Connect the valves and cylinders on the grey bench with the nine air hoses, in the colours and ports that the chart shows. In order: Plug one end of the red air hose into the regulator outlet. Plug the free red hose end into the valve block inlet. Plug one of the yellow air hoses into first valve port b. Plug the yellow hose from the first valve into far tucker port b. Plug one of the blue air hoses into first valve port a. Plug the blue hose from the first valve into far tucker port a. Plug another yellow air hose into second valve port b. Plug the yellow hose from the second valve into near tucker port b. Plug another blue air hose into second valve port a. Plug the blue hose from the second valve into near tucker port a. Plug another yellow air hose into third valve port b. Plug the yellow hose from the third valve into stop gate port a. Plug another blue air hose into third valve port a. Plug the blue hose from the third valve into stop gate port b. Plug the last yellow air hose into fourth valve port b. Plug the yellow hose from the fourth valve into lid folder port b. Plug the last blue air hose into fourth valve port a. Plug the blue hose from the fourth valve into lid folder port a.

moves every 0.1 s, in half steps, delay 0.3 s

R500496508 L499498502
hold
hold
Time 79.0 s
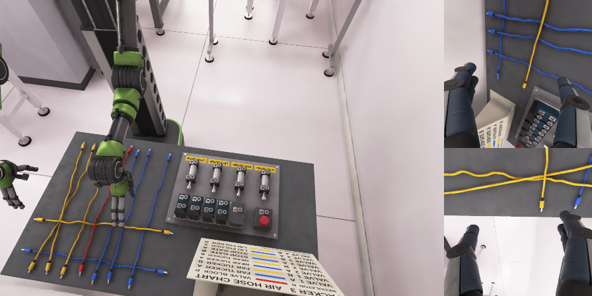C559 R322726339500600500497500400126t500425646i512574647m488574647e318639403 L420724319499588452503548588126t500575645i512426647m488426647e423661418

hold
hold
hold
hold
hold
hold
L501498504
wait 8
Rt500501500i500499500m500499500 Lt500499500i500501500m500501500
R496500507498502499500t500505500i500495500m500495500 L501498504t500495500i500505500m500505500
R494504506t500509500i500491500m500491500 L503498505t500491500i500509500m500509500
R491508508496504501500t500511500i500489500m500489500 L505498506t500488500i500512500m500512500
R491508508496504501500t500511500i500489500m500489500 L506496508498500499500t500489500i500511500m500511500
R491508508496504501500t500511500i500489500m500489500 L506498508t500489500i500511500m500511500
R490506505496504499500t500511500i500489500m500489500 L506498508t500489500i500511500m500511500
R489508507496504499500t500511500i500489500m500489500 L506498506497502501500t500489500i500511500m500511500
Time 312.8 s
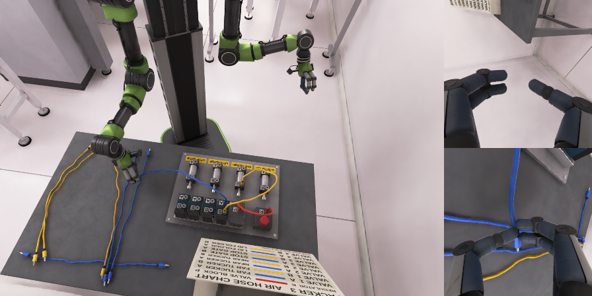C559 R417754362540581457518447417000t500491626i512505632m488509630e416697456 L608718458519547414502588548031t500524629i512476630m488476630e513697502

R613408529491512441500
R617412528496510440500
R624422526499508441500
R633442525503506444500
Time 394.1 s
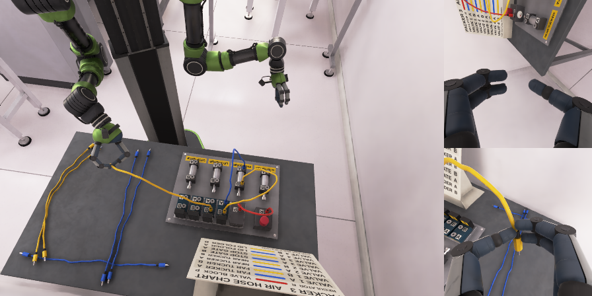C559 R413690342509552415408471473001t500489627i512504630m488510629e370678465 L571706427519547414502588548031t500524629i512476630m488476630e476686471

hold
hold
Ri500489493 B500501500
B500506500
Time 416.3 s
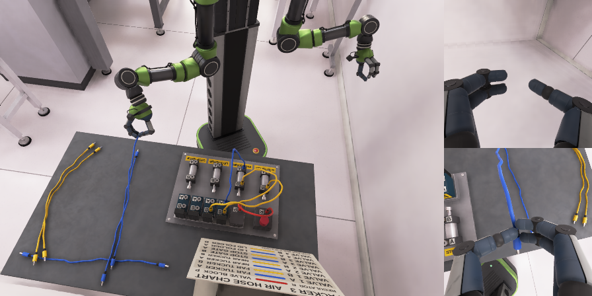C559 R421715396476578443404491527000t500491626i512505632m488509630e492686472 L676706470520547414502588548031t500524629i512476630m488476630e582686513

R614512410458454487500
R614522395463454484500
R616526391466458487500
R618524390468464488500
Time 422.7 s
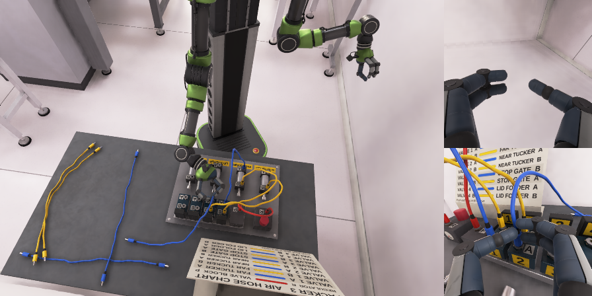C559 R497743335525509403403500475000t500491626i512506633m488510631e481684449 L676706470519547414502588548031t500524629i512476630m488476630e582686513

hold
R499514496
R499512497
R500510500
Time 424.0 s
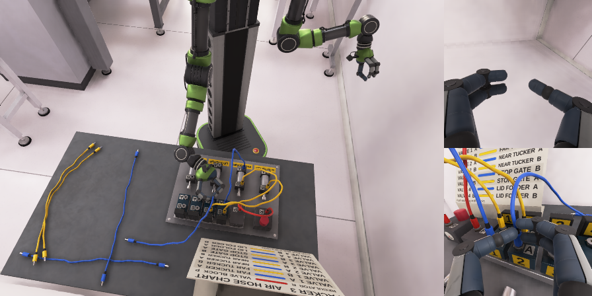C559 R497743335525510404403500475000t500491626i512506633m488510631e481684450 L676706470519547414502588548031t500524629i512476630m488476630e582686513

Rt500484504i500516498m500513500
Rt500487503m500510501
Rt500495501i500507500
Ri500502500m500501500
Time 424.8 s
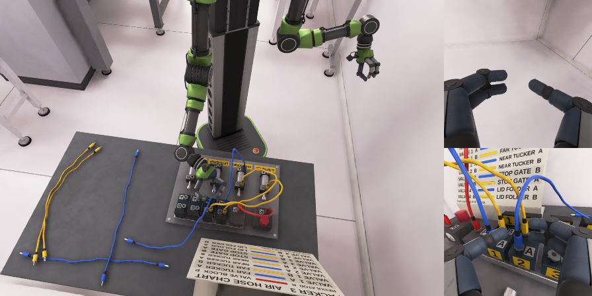C559 R497742335525509404403500475029t500476629i512522630m488522630e481684451 L676706469520547414502588548031t500524629i512476630m488476630e582686513

R486454550t500496500i500504500m500504500
R483460568t500491505i500510505m500510505
R480464584500498500500t500495504i500504500m500504500
R477468595507494504500t500489511i500511511m500511511
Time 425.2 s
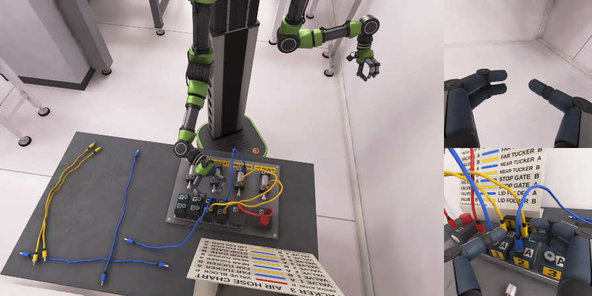C559 R496736339525510404403500475041t500470630i512528630m488528631e483686460 L676706470519547414502588548031t500524629i512476630m488476630e582686513

R477470600518488510500t500492508i500504503m500504503
R485478583530482518500t500498501i500503503
R494488561539476523500t500505493i500495493m500495493
R501500538546474527500t500512490i500490493m500490493
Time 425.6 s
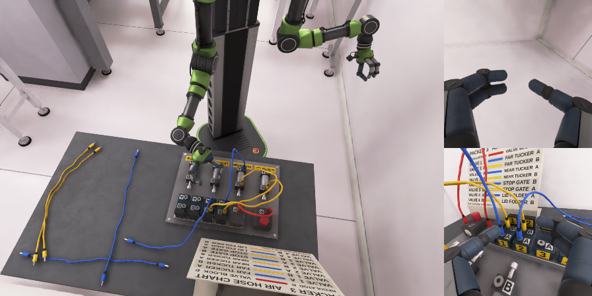C559 R492731353527514405404499473060t500460639i512538638m488538639e488686474 L676706469519547414502588548031t500524629i512476630m488476630e582686513

R504508522550474528500t500511493i500488495m500489495
R504512514553474531500t500506498i500495499m500495499
R505512510551476533500t500505496i500495498m500495498
R504508508538482525500t500504499i500497499m500497499
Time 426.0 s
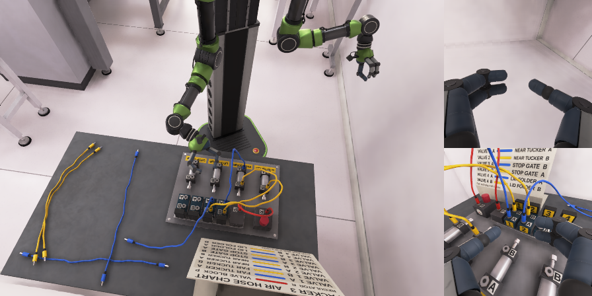C559 R492730362536539415409494459042t500470631i512529631m488529631e489686478 L676706470519547414502588548031t500524629i512476630m488476630e582686513

Rt500506497i500496498m500496498
Rt500502500i500499500m500499500
R499498502t500503499i500498499m500497499
Rt500499501i500500501m500500501
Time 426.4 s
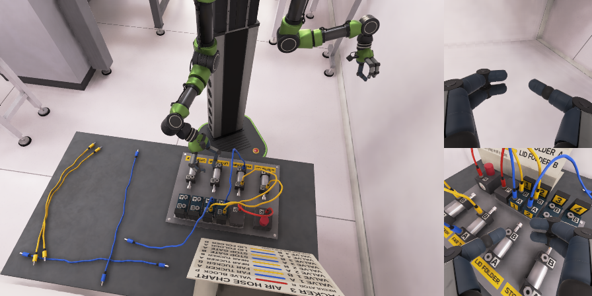C559 R493733363537562431415492448032t500475629i512524630m488524630e487686473 L676706469519547414502588548031t500524629i512476630m488476630e582686513

hold
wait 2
B501495500
B503487500
B506476500
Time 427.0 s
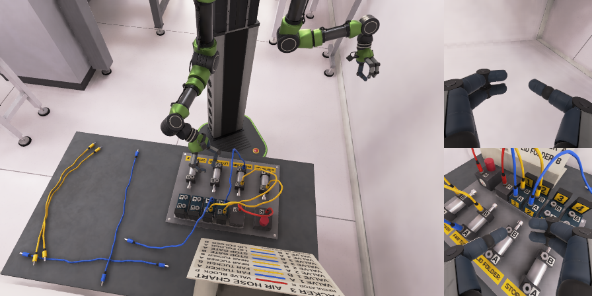C559 R493733363537563432415492447030t500476629i512523631m488523631e487686472 L676706469519547414502588548031t500524629i512476630m488476630e582686513

B508467499
B510458499
B511450499
B513443500
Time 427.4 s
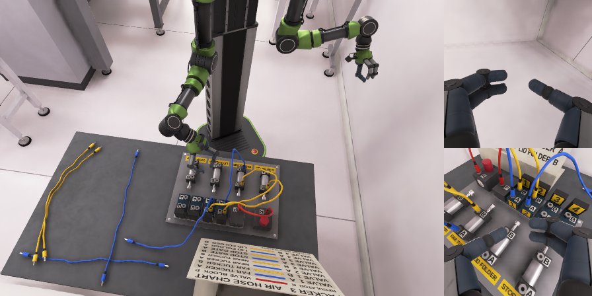C559 R489732360536563432415492447031t500476629i512523631m488523631e480686467 L672707466519547414502588548031t500524629i512476630m488476630e575686508

B515438499
B516434499
B516431499
B516429499
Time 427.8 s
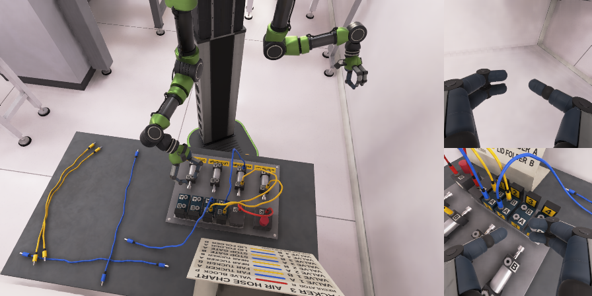C559 R470733346537563432415492448031t500476629i512523631m488523631e461686454 L654706452519547414502588548031t500524629i512476630m488476630e556686494

B517429499
B516431499
B515434499
B514439499
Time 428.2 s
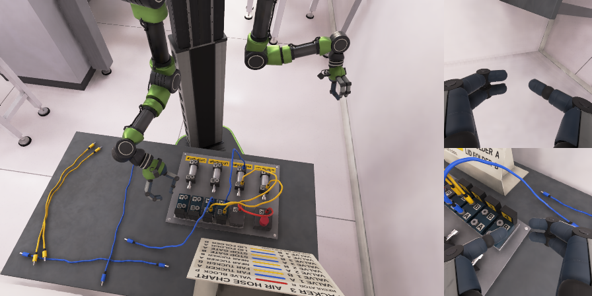C559 R447733329536563432415492448031t500476629i512523631m488523631e438686436 L630706434519547414502588548031t500524629i512476630m488476630e533686477

B514445500
B512452500
B509459500
B507468499
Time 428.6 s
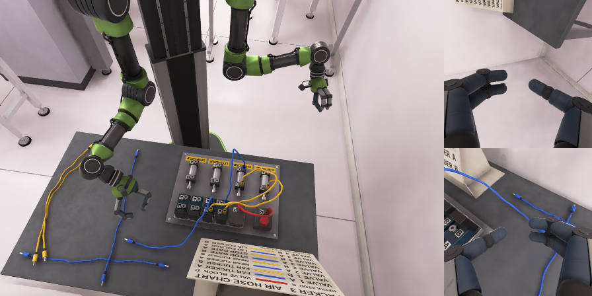C559 R424733313536563432415493448031t500476629i512523631m488523631e417686421 L608706418519547414502587548031t500524629i512476630m488476630e512686461

B505478499
B503488500
hold
hold
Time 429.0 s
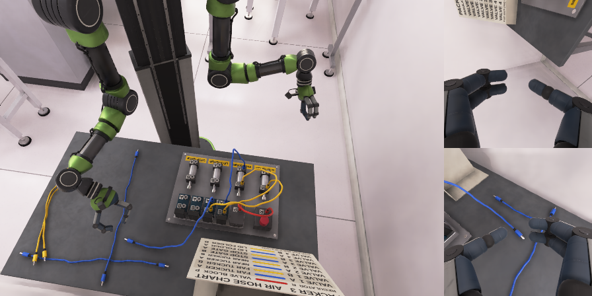C559 R411733303536563432415493448031t500476629i512523631m488523631e405686413 L594706408519547414502587548031t500524629i512476630m488476630e500686452

hold
hold
hold
hold
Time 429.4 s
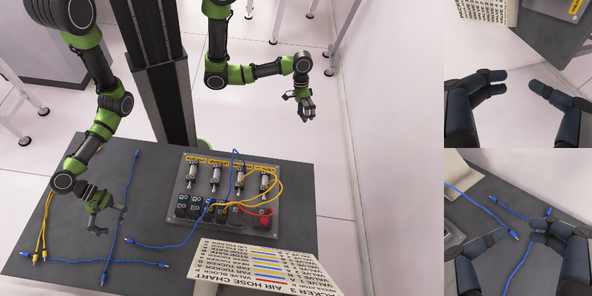C559 R410733303536563431415492448031t500476629i512523631m488523631e404686412 L594706407519547414502588548031t500524629i512476630m488476630e500686452

R507514490515494513500
R522526482532490527500
R536538473544484539500
R540544473553482544500
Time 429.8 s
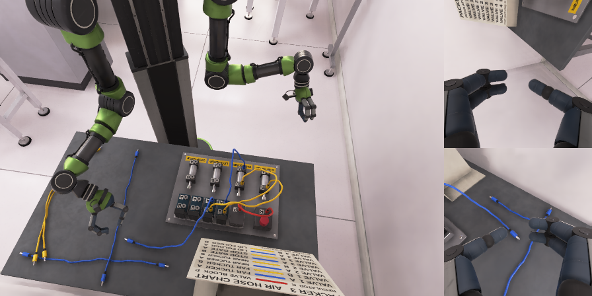C559 R410733302536563432415493448031t500476629i512523631m488523631e404686411 L594706407519547414502588548031t500524629i512476630m488476630e499686452

R542546473555482546500
R541546475556482549500
R539552483557480547500
R532560491555478544500
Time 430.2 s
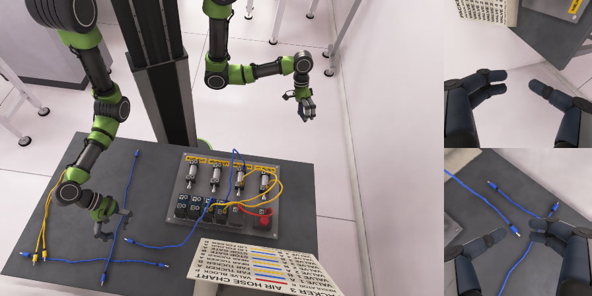C559 R415740299526584452422489439031t500476629i512523631m488523631e401685397 L594706407519547414502588548031t500524629i512476630m488476630e499686452

R519566500546478533500
R508564507537480524500
R501546509
R498524506511494505500
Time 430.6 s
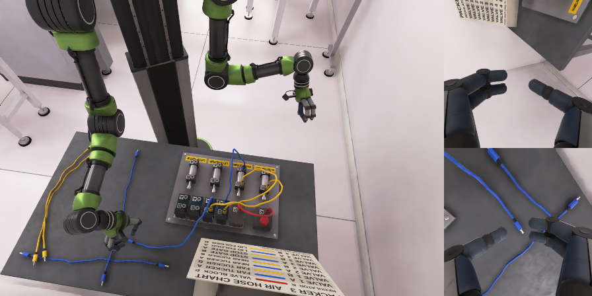C559 R420749296506598482432491427031t500476629i512523631m488523631e404681377 L594706407519547414502588548031t500524629i512476630m488476630e499686452

R499508504504498501500
hold
hold
hold
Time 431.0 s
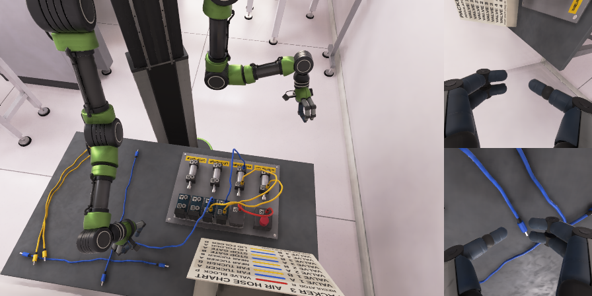C559 R421757298499600495438495422031t500476629i512523631m488523631e405678370 L594706407519547414502588548031t500524629i512476630m488476630e499686452

R498500499500490500500
R499504497503480499500
R497506497504472499500
R499506497504472499500
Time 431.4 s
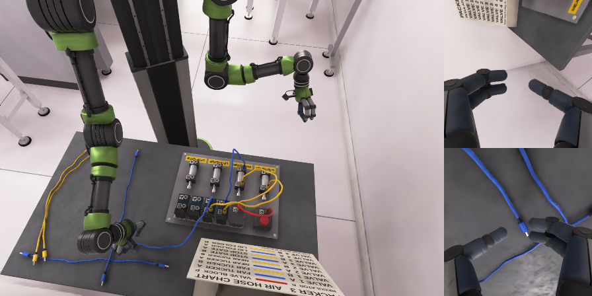C559 R421757298499600495438496422031t500476629i512523631m488523631e405678369 L594706407519547414502588548031t500524629i512476630m488476630e499686452

R498504499504478501500
R498502499502488501500
hold
hold
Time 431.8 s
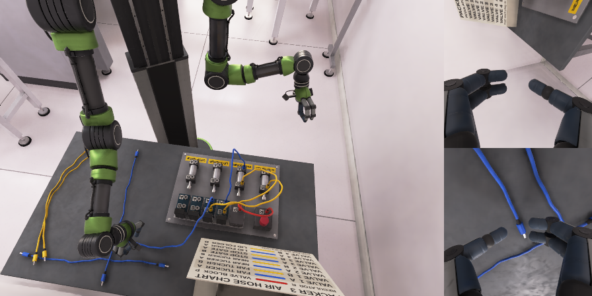C559 R421758297500600497450498414031t500476629i512523631m488523631e406676365 L594706407519547414502588548031t500524629i512476630m488476630e499686452

R499498502
hold
R499504502500494500500
R499516502503482499500
R499530502503472499500
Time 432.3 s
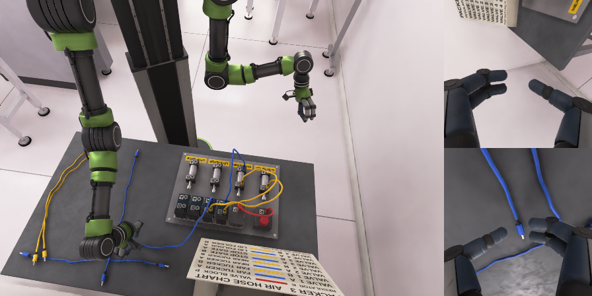C559 R420758297500600498453498412031t500476629i512523631m488523631e406675364 L594706407519547414502588548031t500524629i512476630m488476630e499686452

R500540500503470499500
R500542500502476501500
R500536500
R499526502500492500500
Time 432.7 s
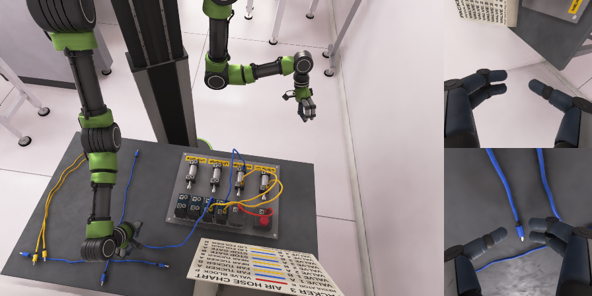C559 R420761297500600499461499408031t500476629i512523631m488523631e407673360 L594706407519547414502588548031t500524629i512476630m488476630e499686452

hold
R499506502
R499502502
Rt500504501i500495500m500495500
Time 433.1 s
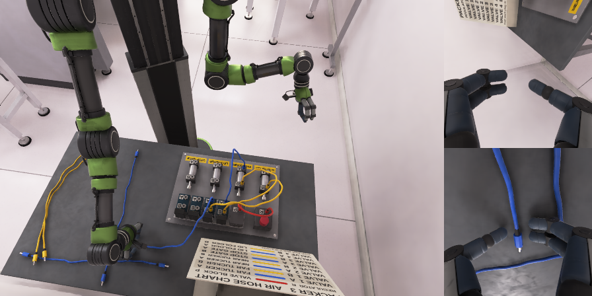C559 R421767297500600500469500405031t500476629i512523631m488523631e408670356 L594706407519547414502588548031t500524629i512476630m488476630e499686452

hold
Rt500504501i500495500m500495500
Rt500504501i500495500m500495500
Rt500505500i500495500m500495500
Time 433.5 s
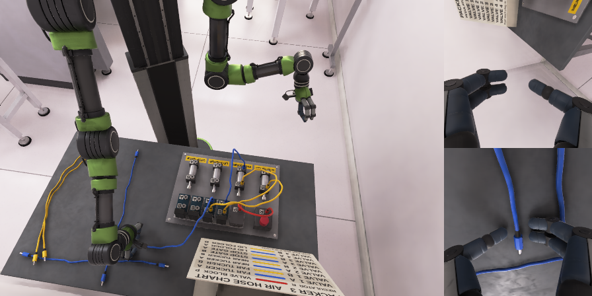C559 R421767297501600500470500405027t500477629i512521631m488522631e408670355 L594706407519547414502588548031t500524629i512476630m488476630e499686452

Ri500495500m500495500
Rt500505500i500495500m500495500
Rt500504501i500495500m500495500
Rt500504501i500495500m500495500
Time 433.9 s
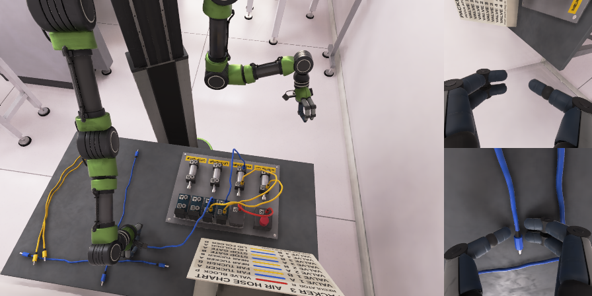C559 R421767297501600500470500405016t500483629i512516631m488516631e408670355 L594706407519547414502588548031t500524629i512476630m488476630e499686452

Rt500504501i500495500m500495500
Rt500499501i500495500m500500499
Rt500498500i500495500
Ri500494499
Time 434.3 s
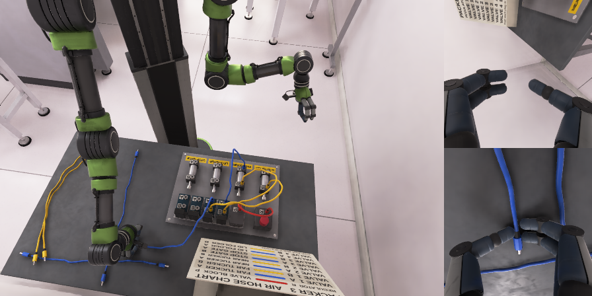C559 R421767297500600500470500405006t500487629i512510631m488511631e408670355 L594706407519547414502588548031t500524629i512476630m488476630e499686452

Ri500494499
R499500504i500494500
Rt500502499i500498498m500498499
R498496506t500509495i500494495m500493496
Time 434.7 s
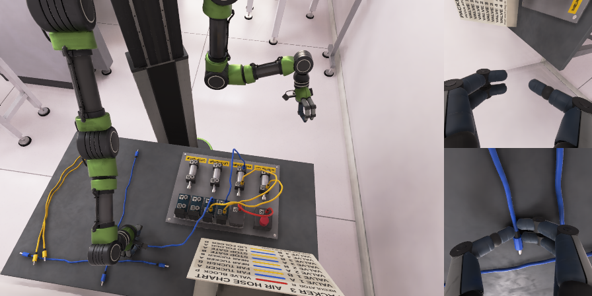C559 R421768296500600500470500405005t500486629i512506631m488512631e408670355 L594706407519547414502588548031t500524629i512476630m488476630e499686452

R498488506t500515491i500490492m500489494
R499476504t500515490i500489492m500488494
R499460502t500513492i500490493m500491495
R499450502497518501500t500510494i500491495m500493497
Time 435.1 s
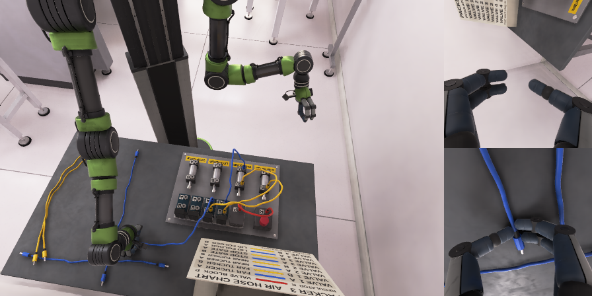C559 R421767297500600500470500405003t500487628i512504630m488511630e408670356 L594706407519547414502588548031t500524629i512476630m488476630e499686452

R499444502496548501500t500507496i500493496m500495498
R499452504494560500500t500505498i500495498m500497499
R499468504496546499500t500502500i500497499m500499500
R499484504
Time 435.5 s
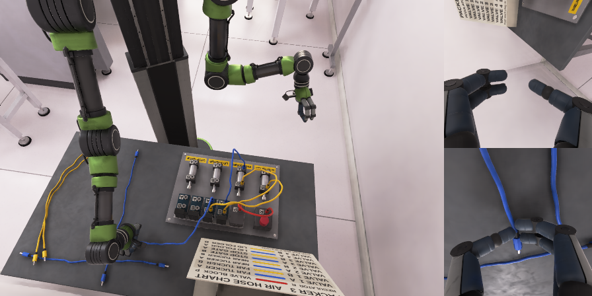C559 R421761297500600499466499406001t500488628i512504630m488509629e407674362 L594706407519547414502588548031t500524629i512476630m488476630e499686452

hold
R500498500500502500500
hold
hold
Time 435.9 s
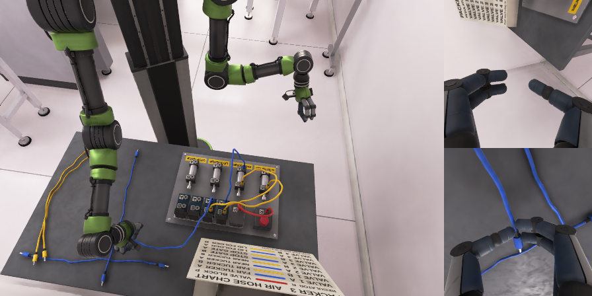C559 R421756297500600497445497417003t500487629i512505631m488510630e405677367 L594706407519547414502588548031t500524629i512476630m488476630e499686452

R509476518486508498500
R518452535473516494500
R524420556464522489500
R524394570461524486500
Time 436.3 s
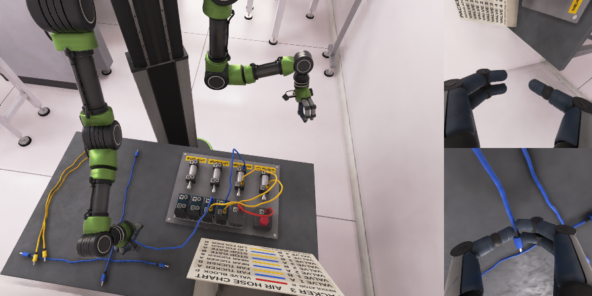C559 R421756297500600497444497417003t500487629i512505631m488510630e405677368 L594706407519547414502588548031t500524629i512476630m488476630e499686452

R522378576463522484500
R518370577465520485500
R513368573469518486500
R509368572471516487500
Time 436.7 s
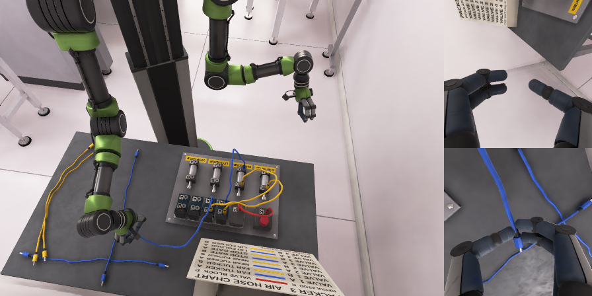C559 R424744304504597478435486426003t500487629i512505632m488510630e404685393 L594706407519547414502588548031t500524629i512476630m488476630e499686452

R508368569475514486500
R508366569475512486500
R509366564476512484500
R514366555472512481500
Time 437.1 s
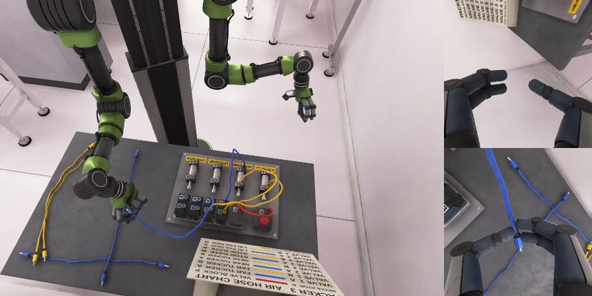C559 R427723316508592461426479436003t500487629i512505632m488510630e403686412 L594706407519547414502588548031t500524629i512476630m488476630e499686452

R531378529466514475500
R548396500459514470500
R557422480457514470500
R555446473460512473500
